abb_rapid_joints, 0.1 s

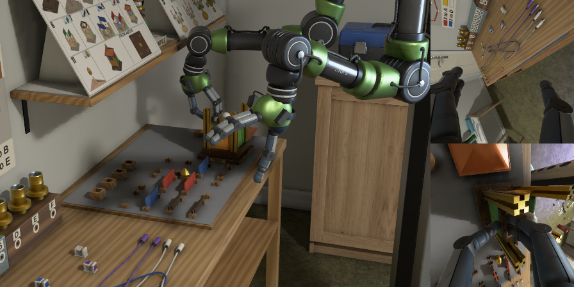R joints 4 10 81 -4 -78 -159, 496 -236 125, -40 19 -90, -82 37 44, 5, tips 0 -10 145, 12 13 147, -12 13 147. L joints 29 -7 121 1 -109 -5, 462 419 272, 64 29 -71, -65 -29 -71, 126, tips 0 75 145, 12 -74 147, -12 -74 147. Torso joints 749. Base. Camera 544 1641 790, -3 -93 -37, -100 3 0
T_ROB_R: MoveAbsJ [4.0,10.1,81.0,-4.5,-77.7,-159.2], vmax, fine, tool0;
T_ROB_R: g_MoveTo 5.3;
T_ROB_R: Set_thumb [0.0,-9.6,144.7];
T_ROB_R: Set_index [11.5,12.7,147.1];
T_ROB_R: Set_middle [-11.5,12.9,146.9];
T_ROB_L: MoveAbsJ [28.9,-6.9,121.2,0.6,-109.4,-4.7], vmax, fine, tool0;
T_ROB_L: g_MoveTo 126.1;
T_ROB_L: Set_thumb [0.0,75.2,145.4];
T_ROB_L: Set_index [11.5,-74.1,146.5];
T_ROB_L: Set_middle [-11.5,-74.1,146.5];
Set_torso [749.3];
Set_base [0.0,0.0,0.0];

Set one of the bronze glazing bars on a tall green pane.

T_ROB_R: MoveAbsJ [3.9,10.2,80.3,-4.5,-77.2,-159.1], vmax, fine, tool0;
T_ROB_R: g_MoveTo 7.5;
T_ROB_R: Set_thumb [0.0,-12.6,144.7];
T_ROB_R: Set_index [11.5,13.7,146.1];
T_ROB_R: Set_middle [-11.5,13.9,145.9];
T_ROB_L: MoveAbsJ [28.8,-6.8,121.2,0.6,-109.4,-4.6], vmax, fine, tool0;
Set_base [-0.1,-0.1,0.0];
